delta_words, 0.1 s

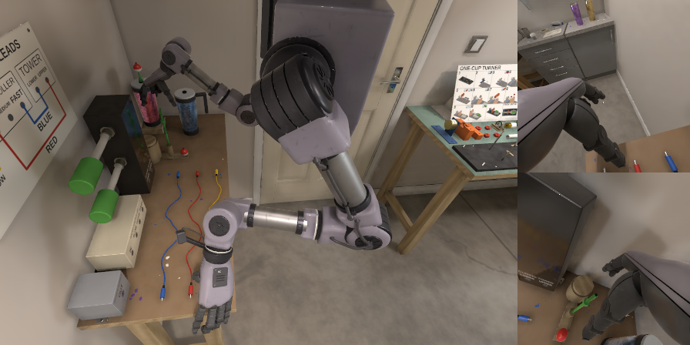R -369 541 932, 0 100 -6, -100 0 6, 96, tips 15 -12 123, 26 105 125, 5 106 125, -11 40 66, -27 38 59. L -125 668 246, -38 92 4, -24 -14 96, 96, tips 15 12 123, 26 -105 124, 5 -106 125, -16 -106 122, -40 -102 103. Base. Camera 813, 2 70 72, 100 -3 0

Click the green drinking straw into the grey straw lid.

R down 4 near 2 ccw 1t500500500i500500500m500500500r500500500l500500500 L right 0 B500500500
